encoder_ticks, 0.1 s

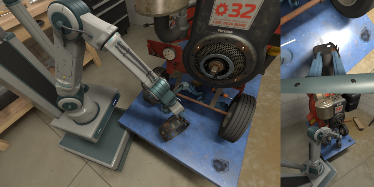R joints -33 26 -27 117 51 18 100, 589 106 200, 44 13 -89, 65 -73 22, 20. Torso joints 133. Base. Camera 580 -220 775, -31 54 -78, 94 32 -15
1677,2343,1740,3382,2632,2252,3182,20,133,0,0,2048

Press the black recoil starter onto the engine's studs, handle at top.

1626,2343,1718,3395,2608,2235,3217,15,133,0,0,2048
